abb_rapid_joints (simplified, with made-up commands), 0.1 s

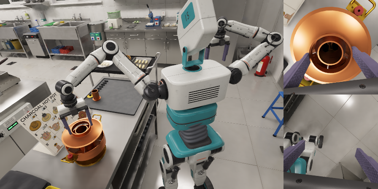R joints -16 115 54 118 -50 106 -131, 299 -308 329, 0 0 -100, 0 -100 0, 128. L joints 139 29 76 100 50 72 -111, 58 648 214, 1 0 -100, 28 -96 1, 103. Torso joints 378. Base. Camera -675 431 859, 81 -15 -57, -24 -97 -8
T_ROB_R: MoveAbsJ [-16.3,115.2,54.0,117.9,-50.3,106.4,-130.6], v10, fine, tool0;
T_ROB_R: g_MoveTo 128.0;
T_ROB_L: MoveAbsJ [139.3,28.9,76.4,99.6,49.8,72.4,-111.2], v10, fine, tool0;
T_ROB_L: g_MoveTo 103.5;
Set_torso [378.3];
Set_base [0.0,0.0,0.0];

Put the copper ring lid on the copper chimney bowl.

T_ROB_R: MoveAbsJ [-16.3,115.1,54.0,117.9,-50.3,106.4,-130.7], v10, fine, tool0;
T_ROB_L: MoveAbsJ [138.7,29.8,78.4,101.0,51.0,69.8,-111.9], v150, fine, tool0;
T_ROB_L: g_MoveTo 93.5;
Set_base [0.1,0.0,0.0];
